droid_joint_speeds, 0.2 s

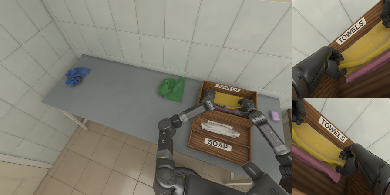R joints 66 34 -57 87 28 -60 46, 674 -181 62, 31 2 -95, 95 5 31, 32, tips 15 23 124, 21 70 125, 4 70 125, -13 70 122, -28 72 110. L joints 68 13 -58 74 20 -64 47, 688 30 62, 30 -5 -95, -95 12 -31, 32, tips 15 -23 124, 21 -70 126, 4 -70 125, -13 -70 122, -28 -72 109. Torso joints 255. Base. Camera 12 245 1010, 49 23 -84, 32 -95 -7

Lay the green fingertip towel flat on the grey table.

[0.10, -0.05, 0.00, -0.09, 0.24, -0.16, -0.13, 0.56, 0.001, -0.005, -0.001, 0.000, 0.008, 0.001, 0.000, 0.010, 0.000, 0.000, 0.010, 0.000, -0.002, 0.011, 0.000, 0.09, -0.04, 0.02, -0.09, 0.22, -0.17, -0.14, 0.57, 0.000, 0.003, 0.000, 0.000, -0.007, 0.003, 0.000, -0.004, 0.000, 0.000, -0.009, 0.000, -0.003, -0.009, 0.000, 0.000, 0.000, 0.000, 0.00]
